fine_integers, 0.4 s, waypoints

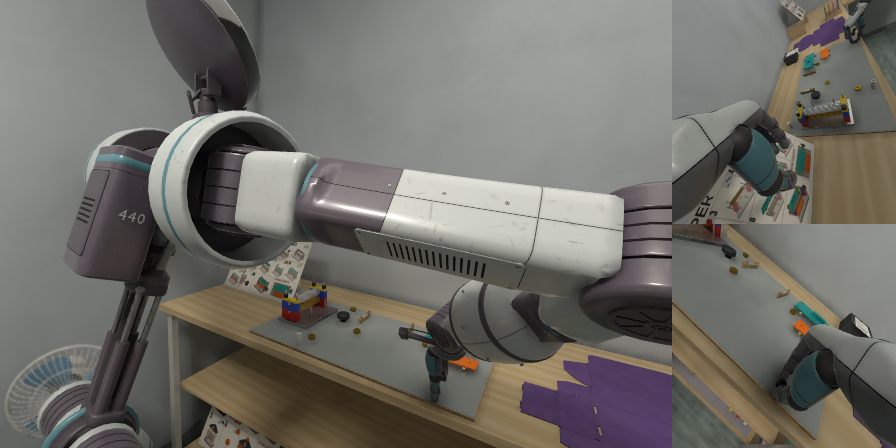R 516 -325 31, 0 0 -100, 91 41 0, 3, tips 21 42 153, 24 76 156, 9 54 93. L 583 516 265, 0 1 -100, -65 76 0, 40, tips 22 -28 153, 30 -88 155, 6 -88 154. Camera -242 -659 550, 73 67 -14, 68 -73 4
51573,-32488,3069,-17039,-26327,-20,284,2133,4183,15348,2366,7576,15573,867,5439,9258,58268,51570,26517,-10824,29436,54,3972,2153,-2811,15297,3027,-8810,15478,573,-8835,15449

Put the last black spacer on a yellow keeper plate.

51545,-31396,4565,-17091,-26401,-79,71,2228,5288,14941,2565,6323,15147,870,5401,8644,58235,51513,26529,-10834,29432,-24,3992,2170,-2815,15299,3029,-8805,15480,576,-8837,15378
